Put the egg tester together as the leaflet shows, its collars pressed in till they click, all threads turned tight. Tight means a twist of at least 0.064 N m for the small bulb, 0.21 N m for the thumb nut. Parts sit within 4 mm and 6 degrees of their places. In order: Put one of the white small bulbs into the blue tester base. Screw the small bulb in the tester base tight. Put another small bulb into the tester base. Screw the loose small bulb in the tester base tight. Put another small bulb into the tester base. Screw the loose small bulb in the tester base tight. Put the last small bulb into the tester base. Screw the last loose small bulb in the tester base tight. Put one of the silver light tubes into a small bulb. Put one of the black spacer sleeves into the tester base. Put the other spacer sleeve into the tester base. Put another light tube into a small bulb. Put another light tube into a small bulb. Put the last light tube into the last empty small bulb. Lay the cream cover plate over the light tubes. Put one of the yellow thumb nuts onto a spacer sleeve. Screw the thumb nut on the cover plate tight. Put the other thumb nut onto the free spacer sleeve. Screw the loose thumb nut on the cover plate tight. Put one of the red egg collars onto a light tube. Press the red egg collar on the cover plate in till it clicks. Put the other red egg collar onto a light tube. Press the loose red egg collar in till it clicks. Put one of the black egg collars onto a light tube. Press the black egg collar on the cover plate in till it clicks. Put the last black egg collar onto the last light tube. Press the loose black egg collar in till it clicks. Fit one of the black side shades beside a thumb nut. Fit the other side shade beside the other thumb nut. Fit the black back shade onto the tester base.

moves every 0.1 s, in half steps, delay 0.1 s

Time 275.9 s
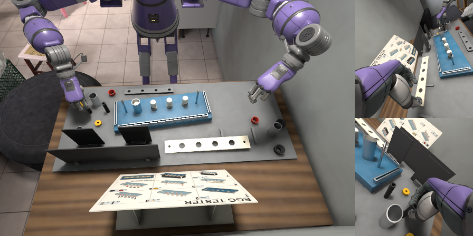C560 R401680367500600499532499405008t515535624i524559625m506558625r490540562e349619449 L573641352500600500582500557034t515478625i523428626m506429625r490460566e582605434

hold
R500490500
R500480500m500497499r500500499
R502468499
R502460499
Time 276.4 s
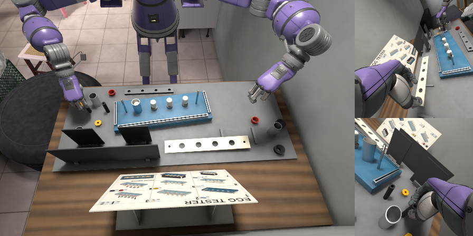C560 R401678367500600499532499405008t515535624i524559625m506558625r490541561e349618450 L573641352500600500582500557034t515478625i523428626m506429625r490460566e582605434

R502452499
R510448498502502499500
R538446494i499497499r500500499e510492471
R569444491t500506498e518492451
R586442489
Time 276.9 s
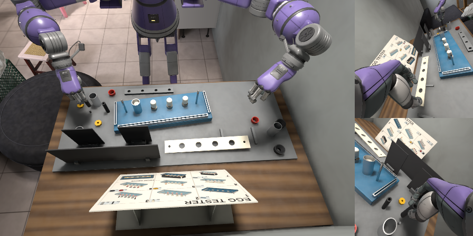C560 R407664366500600500531500405008t515535624i524559625m506558625r490541560e350616448 L573640352500600500582500557034t515478625i523428626m506429625r490460566e582605434

R592440489
R596440488503500501500
R591442487
R589444488
R584450490e553478435
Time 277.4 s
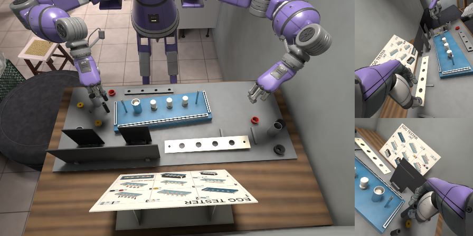C560 R431648363499600501531501405008t515535624i524559625m506558625r490541559e360615428 L573641352500600500582500557034t515478625i523428626m506429625r490460566e582605434

R569462491
R553476493
R531502497
R510522498
R500522500
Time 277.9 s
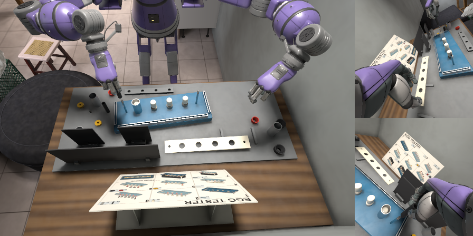C560 R445642361499600501531501405008t515536624i524559625m506558625r490541559e371611416 L573641352500600500582500557034t515478625i523428626m506429625r490460566e582604434

R500508500499500498500
hold
hold
R498510501
R498520501
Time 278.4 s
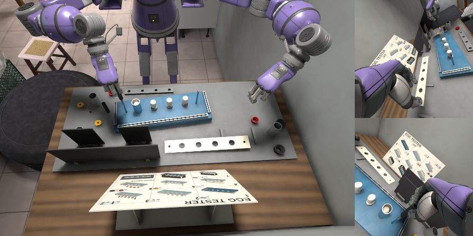C560 R445645361500600501531501405008t515535624i524559625m506558625r490541559e371613416 L573641352500600500582500557034t515478625i523428626m506429625r490460566e582604434

R500518500
R500512500
R500508500
R500508500
R500510500
